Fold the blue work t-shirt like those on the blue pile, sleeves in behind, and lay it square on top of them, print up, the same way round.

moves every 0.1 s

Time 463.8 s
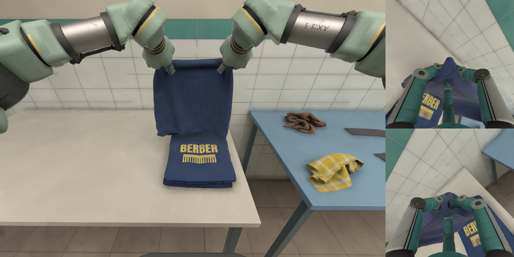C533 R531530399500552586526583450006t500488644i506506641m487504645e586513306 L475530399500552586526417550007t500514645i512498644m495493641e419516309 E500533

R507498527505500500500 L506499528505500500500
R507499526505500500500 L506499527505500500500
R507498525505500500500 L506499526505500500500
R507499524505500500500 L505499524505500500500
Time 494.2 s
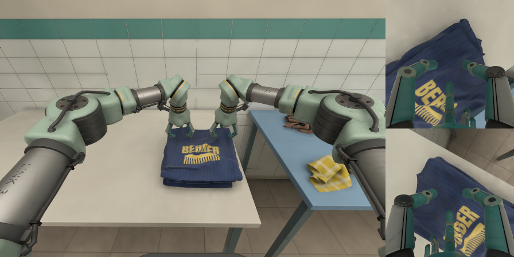C533 R532600394501594534495534406056t500464646i531518647m469518647e577540320 L487600394499594533497467594055t500536646i530482647m469482647e439543323 E500533

R494509500501495499500 L505508500501505501500
R497514501 L502514501
R499518501 L500517501
R500516502 L500517501
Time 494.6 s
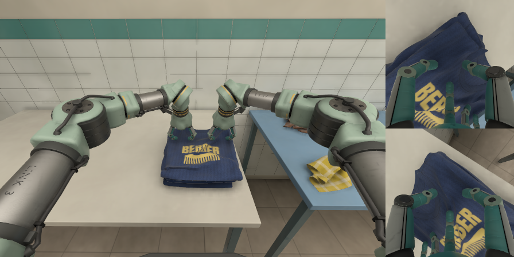C533 R530604395500594534499534406056t500464646i531518647m469518647e577543321 L488604395500594534501466594055t500536646i530482647m469482647e440546323 E500533

R500513501 L499513501
R500510501 L499510502
R500505502 L499505503
R500502504 L500503504
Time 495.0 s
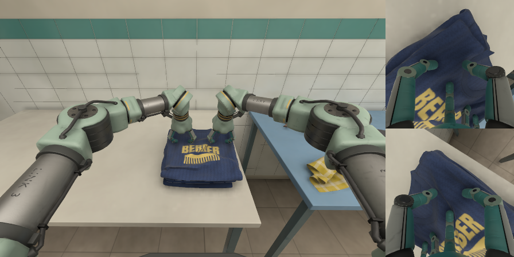C533 R530609396500594534499534406056t500464646i531518647m469518647e576546321 L488609396500594534501466594055t500536646i530482647m469482647e440549324 E500533

R500500506 L500500505
R500500507 L500499506
R500499507 L500498507
R500498507 L499499507
